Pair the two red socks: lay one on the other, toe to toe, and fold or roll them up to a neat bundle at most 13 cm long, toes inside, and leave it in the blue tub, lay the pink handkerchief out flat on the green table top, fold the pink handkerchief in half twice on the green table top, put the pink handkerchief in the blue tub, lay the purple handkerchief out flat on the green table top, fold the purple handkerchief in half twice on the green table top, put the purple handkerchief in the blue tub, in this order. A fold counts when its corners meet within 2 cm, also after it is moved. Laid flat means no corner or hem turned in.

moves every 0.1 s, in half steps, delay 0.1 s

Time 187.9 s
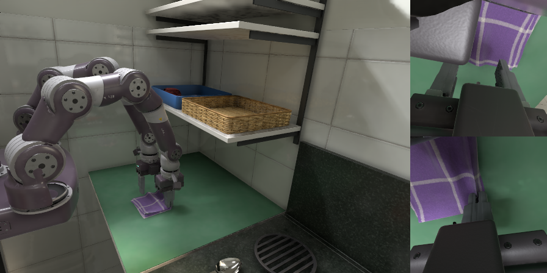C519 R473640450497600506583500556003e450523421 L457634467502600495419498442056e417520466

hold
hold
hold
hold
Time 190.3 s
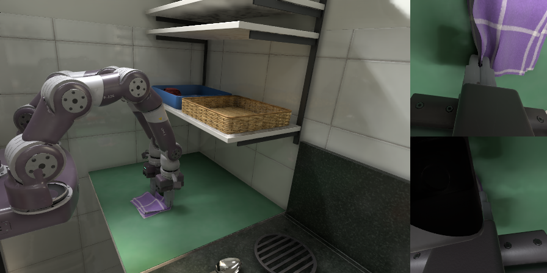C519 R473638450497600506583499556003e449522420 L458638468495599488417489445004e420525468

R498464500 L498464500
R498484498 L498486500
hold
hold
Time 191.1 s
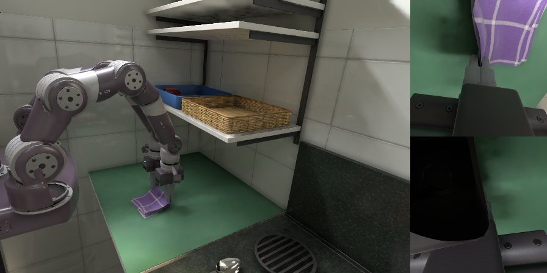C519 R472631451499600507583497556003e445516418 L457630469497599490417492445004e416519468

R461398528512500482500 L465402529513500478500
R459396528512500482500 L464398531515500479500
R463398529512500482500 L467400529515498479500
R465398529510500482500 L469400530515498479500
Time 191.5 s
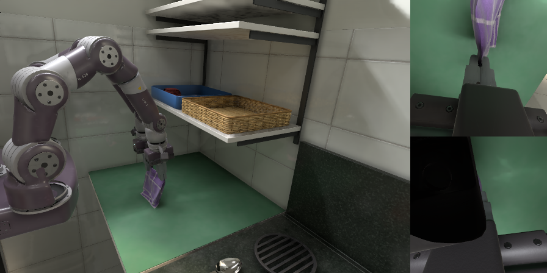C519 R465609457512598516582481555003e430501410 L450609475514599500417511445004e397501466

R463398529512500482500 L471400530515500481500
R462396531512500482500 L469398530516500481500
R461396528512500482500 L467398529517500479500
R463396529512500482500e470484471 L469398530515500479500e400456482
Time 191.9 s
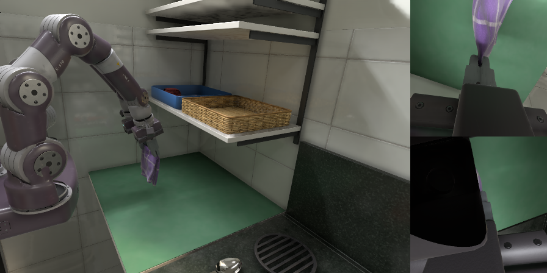C519 R457588463525594524578465552002e417492400 L443588481529595511421530447004e375489462

R465398529512500482500 L471398530515500479500
R467396529513498480500 L473398531515500479500
R471398530513498480500 L476400534515500479500
R478398534512500482500 L484398537515498479500
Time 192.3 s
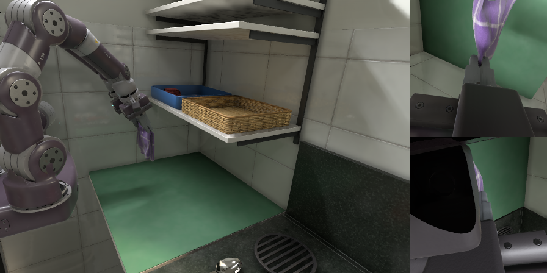C519 R450567469537587533572451549002e410488390 L437567488544588520427548451004e354484457

R489398541514500483500 L491396541515498481500
R498396547514500483500e494478499 L500394547514500483500e470498487
R506398548513500480500 L507396551514500483500
R513402552513500480500 L515400553513500480500
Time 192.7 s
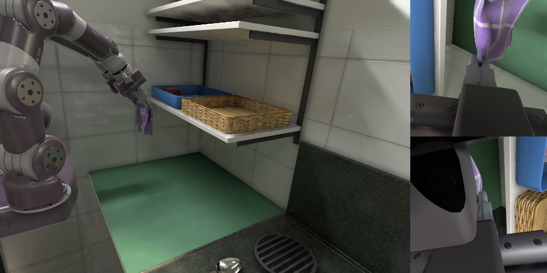C519 R449545478548578540565438544002e408485389 L436545497555578529435562456004e344483453

R525416553512500482500 L525414553512500482500
R538436551509500486500 L537432553509498488500
R557464549506500491500 L552460551506498491500
R571484551503500495500 L567480550
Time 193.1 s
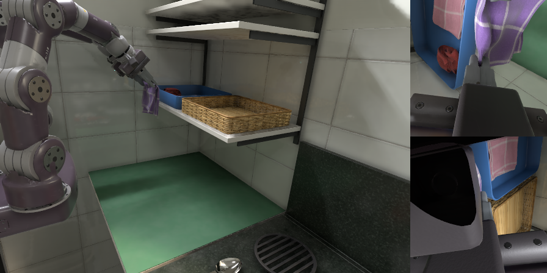C519 R456531489555570545558429540002e410485397 L443531508562571533441570460004e349482454

R577498550 L573494551503500497500
R579504548 L573500549
R576508546 L570506546502500498500
R570512542 L569510542
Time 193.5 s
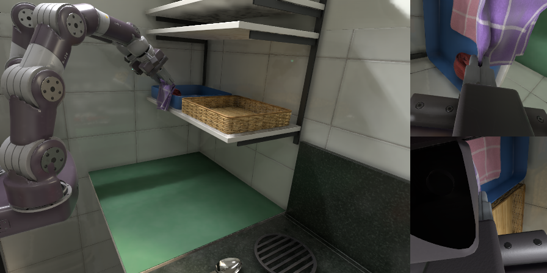C519 R471531500556570545558429539002e417490409 L459531519563570534442571461004e364483463

R567518540 L563516539
R564524537 L558520535
R556530533 L549526529
R549538529 L541532526
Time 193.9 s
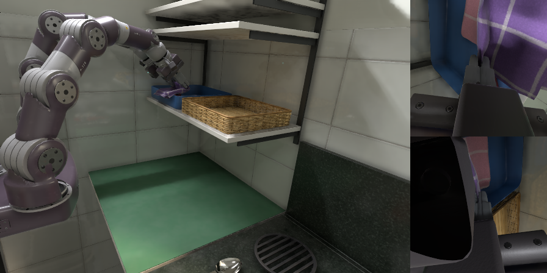C519 R484536509556570545558429539002e424496420 L471535527563570534442571461004e377486471

R547540527503500497500 L538534523
R545536526 L540534523503500497500
R543534526 L541532526
R542532524 L539530525
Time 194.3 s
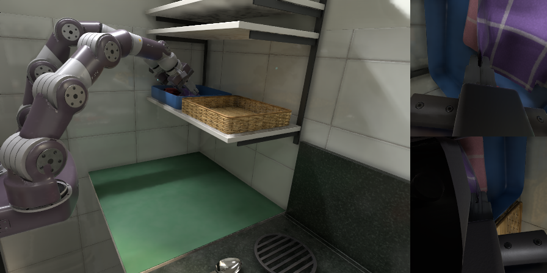C519 R494543516556569546557428538002e431504427 L480542533563569535443572462004e385491477

R540528521500500498500 L536528522500500498500
R535524518500500498510 L533522520500500498506
R524510512502500498508 L522508513
R511496507502500498508 L511494505500500498511
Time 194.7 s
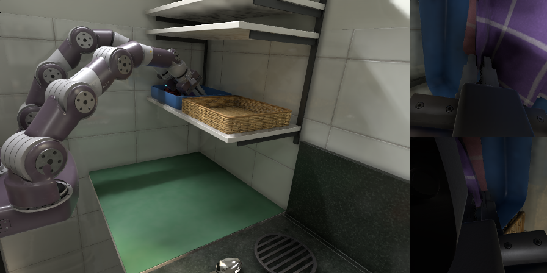C519 R501549520557569546557427538010e436511432 L487547538564569535443572461010e392496481

R504486501 L504488501
R504486501500500498511 L504488501500500500509
R506490501 L506488501
R508490502 L509488504502500498500
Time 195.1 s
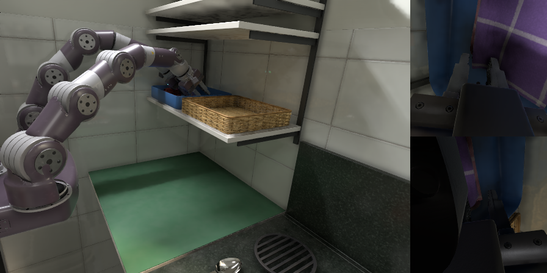C519 R503546521557568546556427538030e437513434 L488545539564569535443573461030e393496482

R509484504503500495500 L511484507505500495500
R508476502506500491500 L509476504507500489500
R483462486508500492500 L488462489507500489500
R454450467506500493507 L463450473506500493507
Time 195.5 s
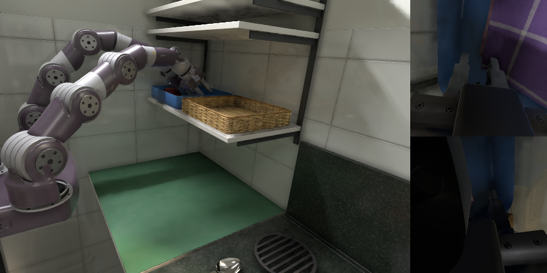C519 R503542522560564548553423536030e436511432 L490541540568564537447577464030e392495481

R433444452503498495500 L441444460503500497500
R428446445500500498508 L430446456500500498509
R429450441 L426450457500500502500
R431454442499500504508 L421454458499500504507
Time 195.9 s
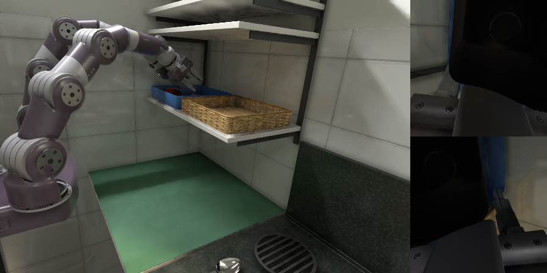C519 R489531511562561549551421534045e425497419 L476530531569562538449579465045e378487473

R428456439 L417454457497500503500
R426454436497500503507 L416452455497500503508
R424452436 L416450453
R431454440497502503500 L422454456499500504500
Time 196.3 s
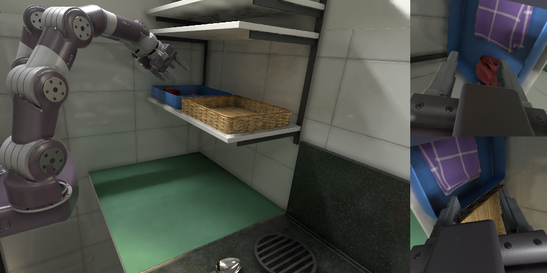C519 R474521498561562549552422535060e416488405 L458520523568563538448578465060e362482462

R457472462 L449472472
R485490486 L482490490
hold
hold
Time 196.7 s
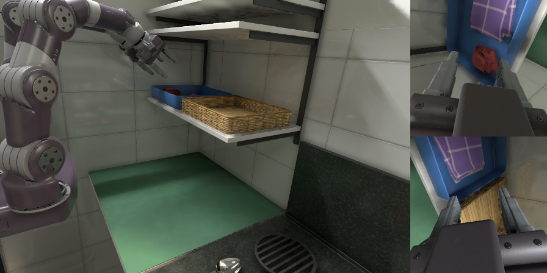C519 R468518493560563548553423535060e413486400 L452517519567564537447577464060e356482459

hold
hold
R495496493 L495496493
R497496493 L497496493
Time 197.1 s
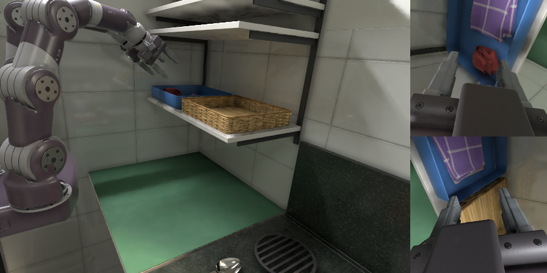C519 R468518493560564548553423536060e413486400 L452517519567564537447577464060e356482459

L499496496
hold
R498498498
hold
L502504500498498500495
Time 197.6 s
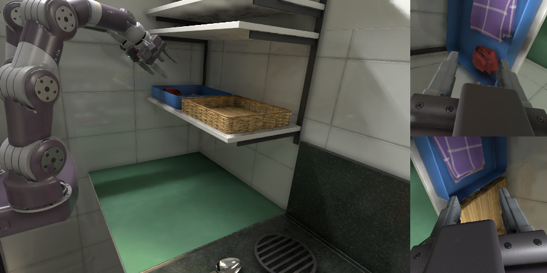C519 R468518493560564548553423536060e413486400 L452516519567564537447577464060e356482459

L518524510497494503500
L534546520497490505495
L544556524495486505500
L544558522493486505495
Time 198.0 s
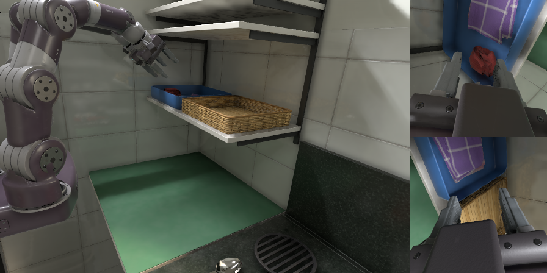C519 R468517493560564548553423536060e413486400 L457523522563567539447574459050e364483463

L541556519491488504500
L535554516489490504495
L534554514487490503500
L530550511489492504500
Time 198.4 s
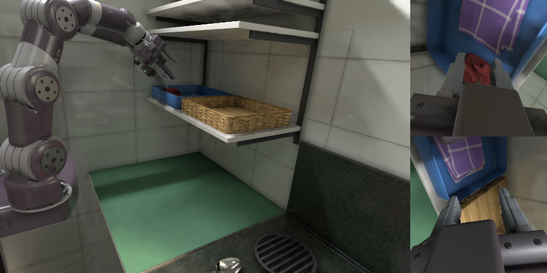C519 R468518493560564548553423536060e413486400 L466535527557572539448569449040e375486470

L519530506493494503500
hold
L497496497
hold
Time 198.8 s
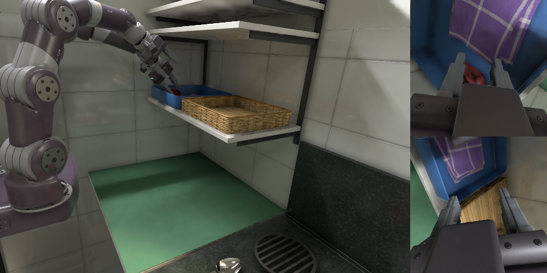C519 R469518493560564548553423536060e413486399 L469541528555575538449565444040e379487472

R498498498500500500483 L498498498495496497500
L503502497471480492500
R500500498500500500474 L505504495448462486497
R498498498 L506504491436454484500
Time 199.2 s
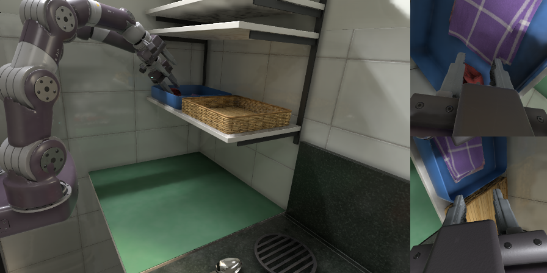C519 R468518493560564548553423536028e413486400 L469541528555577533458559431039e380488474

R497498497500500500484 L504504491436452482500
L504502491436452482500
R497498497500500500492 L504506491440456485500
R498498498 L505514489452466493500
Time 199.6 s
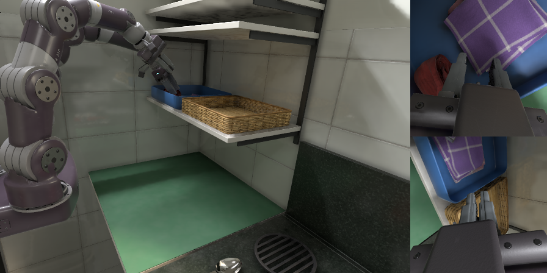C519 R468518493560564548553423536000e413486400 L471542526557581514493521403037e383490479

L502524490469478503500
L498530491485490511500
L496530491495496513500
L495522493
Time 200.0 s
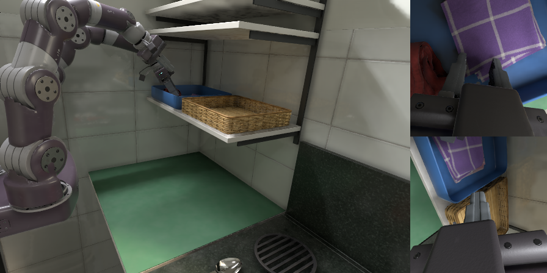C519 R468518493560564548553423536000e413486400 L471548525553585505507501400037e386492481

L497512495
L497508497502502500497
R498498498 L498510498
L498510498500500502500
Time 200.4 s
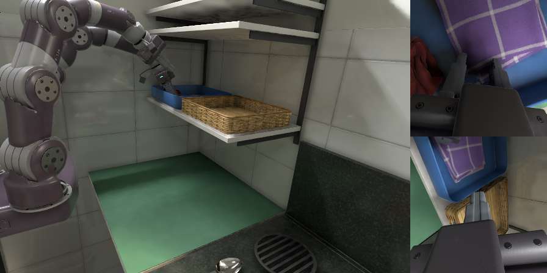C519 R468517493560564548553423536000e413486400 L471550524551586505507502400034e387492481

hold
hold
hold
L498510500502500502503
